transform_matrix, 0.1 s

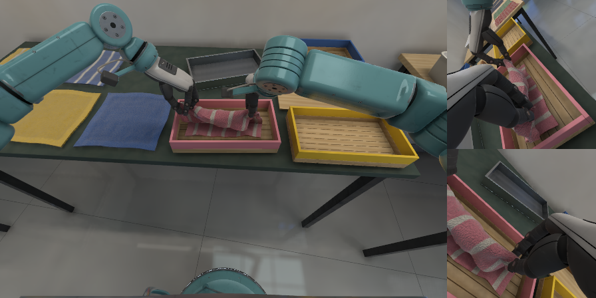R 571 -75 106, 2 0 -100, 100 0 2, 1, tips 16 36 126, 21 53 126, 4 50 126. L 563 109 113, 0 0 -100, -3 100 0, 0, tips 15 -39 125, 22 -52 126, 4 -54 124. Base. Head 0 55. Camera 184 0 468, 57 0 -82, 0 -100 0
right matrix: 0.000 1.000 0.020 0.571 1.000 0.000 -0.001 -0.075 -0.001 0.020 -1.000 0.106; gripper: 0.001; thumb: 0.016 0.036 0.126; index: 0.021 0.053 0.126; middle: 0.004 0.050 0.126
left matrix: -0.999 -0.034 0.000 0.563 -0.034 0.999 0.002 0.109 0.000 0.002 -1.000 0.113; gripper: 0.000; thumb: 0.015 -0.039 0.125; index: 0.022 -0.052 0.126; middle: 0.004 -0.054 0.124
base: 0.000 0.000 0.000
head: 0.001 0.958

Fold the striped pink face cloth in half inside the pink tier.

right matrix: -0.001 1.000 0.001 0.569 1.000 0.001 -0.001 -0.078 -0.001 0.001 -1.000 0.115; gripper: 0.000; thumb: 0.017 0.060 0.117; index: 0.020 0.040 0.120; middle: 0.004 0.043 0.122
left thumb: 0.019 -0.072 0.109; index: 0.019 -0.030 0.115; middle: 0.004 -0.047 0.120
